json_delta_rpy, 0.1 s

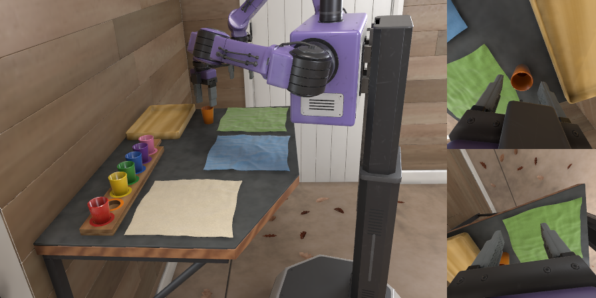R 427 -303 142, 0 0 -100, -100 -8 0, 70. L 513 -128 90, 0 0 -100, 91 -41 0, 67. Base. Camera -89 1148 540, 36 -83 -42, -93 -36 -8

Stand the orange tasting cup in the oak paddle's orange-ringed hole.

{"left": {"position": {"x": -0.5, "y": 0.0, "z": -0.9}}}
